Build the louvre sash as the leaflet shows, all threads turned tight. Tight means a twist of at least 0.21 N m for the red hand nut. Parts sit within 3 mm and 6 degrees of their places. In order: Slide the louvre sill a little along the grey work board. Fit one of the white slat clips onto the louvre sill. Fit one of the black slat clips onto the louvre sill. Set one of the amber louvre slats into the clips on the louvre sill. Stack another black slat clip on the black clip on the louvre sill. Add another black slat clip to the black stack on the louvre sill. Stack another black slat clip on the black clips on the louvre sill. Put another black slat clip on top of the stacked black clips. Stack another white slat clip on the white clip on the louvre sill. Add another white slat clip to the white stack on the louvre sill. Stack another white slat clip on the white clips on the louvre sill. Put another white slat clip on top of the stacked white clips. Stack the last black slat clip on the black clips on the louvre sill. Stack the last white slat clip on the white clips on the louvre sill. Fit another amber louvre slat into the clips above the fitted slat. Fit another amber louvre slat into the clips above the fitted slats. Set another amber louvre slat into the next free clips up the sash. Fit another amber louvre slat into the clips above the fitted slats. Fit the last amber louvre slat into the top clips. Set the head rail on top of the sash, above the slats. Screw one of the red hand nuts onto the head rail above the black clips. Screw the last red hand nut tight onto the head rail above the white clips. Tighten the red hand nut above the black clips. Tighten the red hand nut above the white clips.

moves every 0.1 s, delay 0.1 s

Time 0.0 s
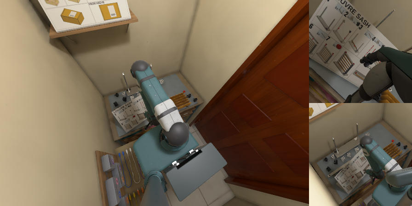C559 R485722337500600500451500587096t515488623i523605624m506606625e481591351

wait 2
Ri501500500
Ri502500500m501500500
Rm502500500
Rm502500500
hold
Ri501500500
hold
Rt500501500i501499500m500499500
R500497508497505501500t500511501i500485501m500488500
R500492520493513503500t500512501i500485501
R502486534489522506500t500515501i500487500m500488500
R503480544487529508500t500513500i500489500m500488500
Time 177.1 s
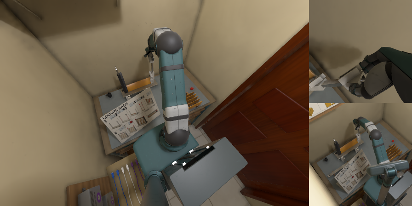C559 R492647449526595516447501585028t515525624i523567625m506567625e511555341

R499535499503495497500
R499541499
R499544500t499511497
R499542500500499500500
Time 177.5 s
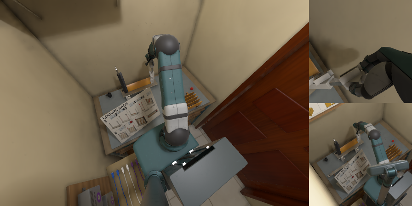C559 R492659449528594519443500582028t515525624i523568625m506567625e510559344

R499532500
R499522500
R499515500500500500500
R499513500t499509498i500495499m500497499
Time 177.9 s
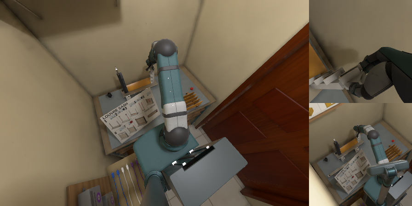C559 R492671449528594520443500582028t515525624i523568625m506567625e509565349

R499510500t499503500i500498500m500499500
R499506500t500499500i500501500m500501500
Rt500497500i500503500m500503500
Rt501495500i500505500m500505500
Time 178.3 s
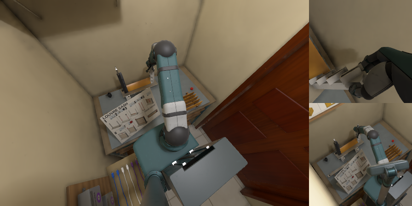C559 R492674449528594520443500582030t515523624i523569626m506568625e509567350

Rt501490500i500511500m500512500
Rt500493500i500509500m500510500
hold
hold
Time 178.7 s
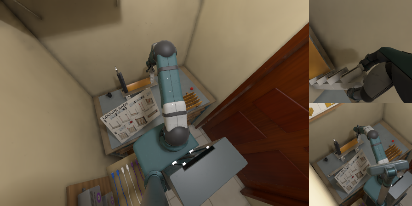C559 R492674449528594520443500582049t515515624i523579626m506579625e509567350

R495486497500499500500
R490474492
R481474486499498501500
R475487481497498502500t500503501i500496500m500496501
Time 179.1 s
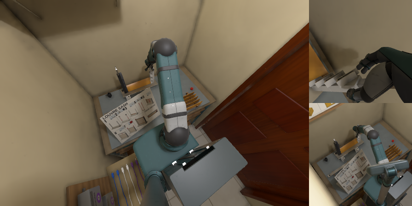C559 R489668447527594520442500581050t515514624i523580626m506580625e509564347

R477507476494501503500t500505500i500498500m500499500
R485524470491505505500t500503500i500497500m500497500
R497539465488510506500t500504500i500498500
R507548463486514506500t500499500i501500500m501500500
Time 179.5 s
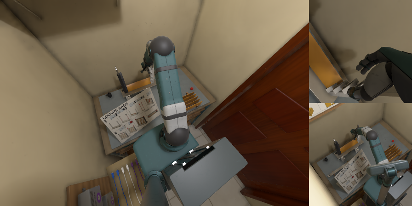C559 R481672435523597510445504583044t515518624i523577626m506577625e505560344

R512552463486516506500t500505500i500497500m500498500
R512548466487516505500t500499500i500499500m500499500
R510538472490513504500
R507527481493509503500i500501500
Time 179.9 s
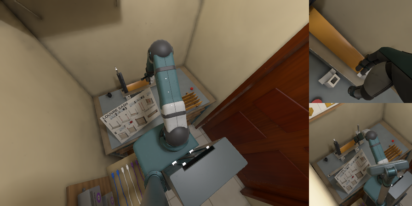C559 R485692420514598487463517591040t515520624i524575626m506576625e505566348

R504514490496505501500
hold
hold
hold
R494510504500499500500
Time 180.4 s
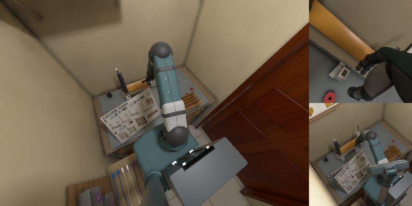C559 R487698416512598482468521592043t515518624i524576626m506576625e505568350

R489520508500497500500
R487526508
R489525506501498500500
R493523501501498500500
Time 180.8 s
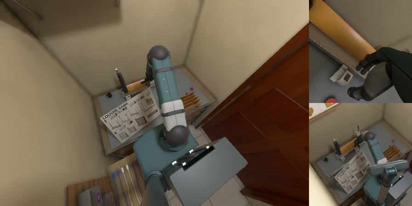C559 R483704418513597482466522592043t515518624i524576626m506576625e503575353

R495520498
R497517497
R498514497
R499509498
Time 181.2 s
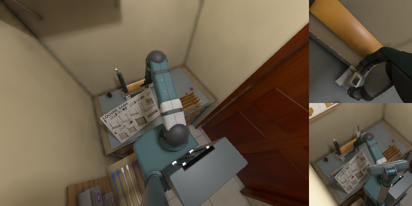C559 R481713418513598482464521591043t515518624i524576626m506576625e501582356

R500505499t500506500i500495500m500495500
R500502500t500510500m500490500
R500502500t500505500i500495500m500494500
Rt500504500i500494500m500495500
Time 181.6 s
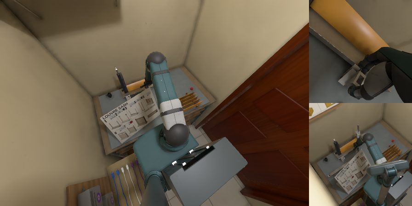C559 R481716417513598482464521591034t515523624i524572626m506571625e501583356

Rt500498500i500494500m500501500
Rt500504499i500498499m500498499
Rt501511498i500498499m500496499
R500497500t502516496i499497498m500494498
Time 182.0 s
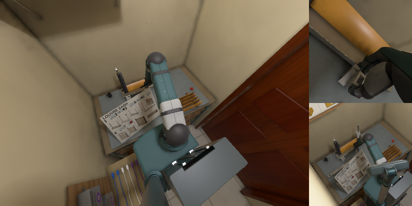C559 R481716417513598483464521591031t515522625i524568626m506569625e501584357

R500485501500499500500t501514497i499495499
R500470503i499493499m500493498
R501454507500499499500
R502443511500499499500
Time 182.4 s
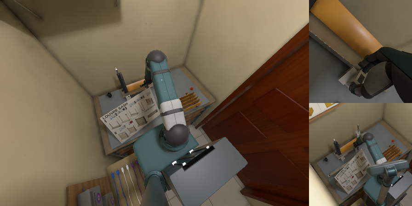C559 R481710418513598483464521591028t516526624i524570625m507569625e501579355

R503435514501498499500
R503432515501498499500
R502431515500498498500
R502432515500498498500
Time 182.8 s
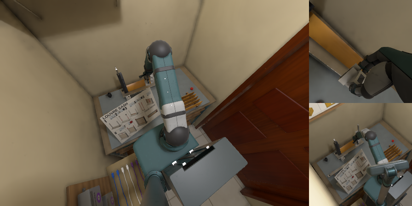C559 R482685423515598485462520590028t515526624i524569626m507568625e504564347

R503432516500498498500
R504432516501498498500
R504431516501498498500
R505432517500498498500
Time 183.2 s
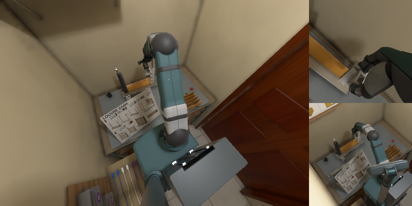C559 R483656430517597486460520589028t515526624i524569626m507568625e507554339

R507434521500498498500
R509439525500498498500
R513454531501499498500
R517471534
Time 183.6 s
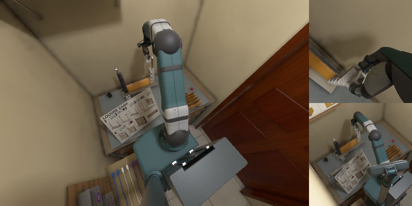C559 R486629438520597487457521588028t515526624i524569626m507568625e509552337

R514492527
R508506516500500499500
R504508505
R502503501
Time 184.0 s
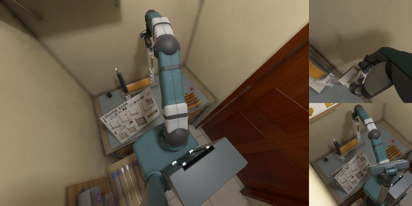C559 R491624449522597487458522588028t515526624i524569626m507568625e510560345

hold
hold
R501505499504499500500
R502510498506499500500
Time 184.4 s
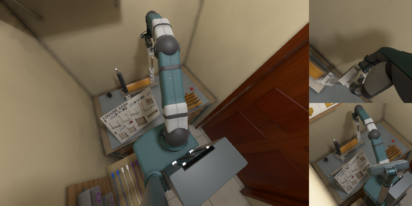C559 R491624449522597487458521588028t515526624i524569626m507568625e510560345

R502512497505499500500
R501512499
R500513500
R500514501
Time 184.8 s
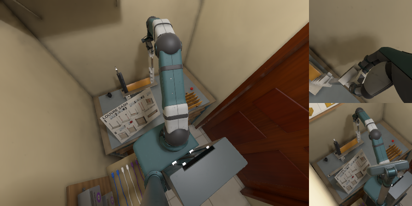C559 R492628449522597494456516589028t515526624i524569626m507568625e511557342

R501515500
R501518500
R501521500501500500500
R501524500503498500500
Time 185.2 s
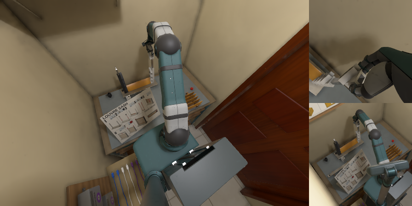C559 R492635449522597494456516589028t515526624i524569626m507568625e511558343

R501527499509495498500
R500529497514492497500
R500530497514492497500
R500531498511494497500
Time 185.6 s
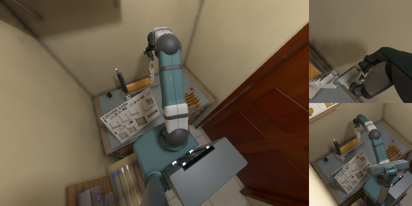C559 R492646449524597506451507587028t515525624i524569626m507568625e511557343

R500529499
R500523500502499500500
R500518500
R500514500t501509498i500496499m499495498
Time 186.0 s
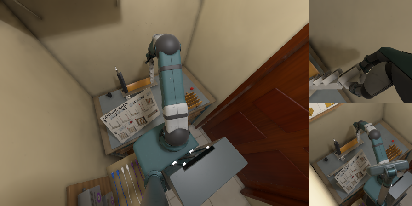C559 R493657449526595516447500585028t515526624i524569626m507568625e511559344

R499509500t500503500i500499500m500498500
R499505500t500499500i500501500m500501500
Rt500497500i500503500m500504500
Rt500495500i500505500m500505500
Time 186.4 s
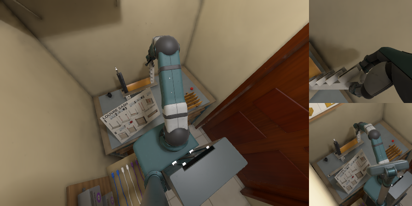C559 R492661449526595517447500585030t515524624i524569626m507568626e510561345

R500500500t500489500i500510500m500511500
Rt500492500i500508500m500509500
Rm500506500
hold
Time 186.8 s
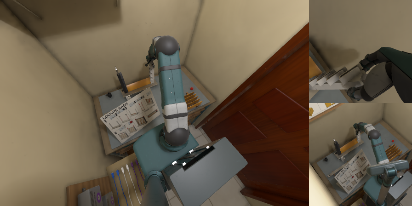C559 R492661449526595517447500584047t515516624i524578626m507578626e510561345

R499498500
R496486497500499500500
R491476493500498500500t500496500i500504500m500504500
R483477484500496499500
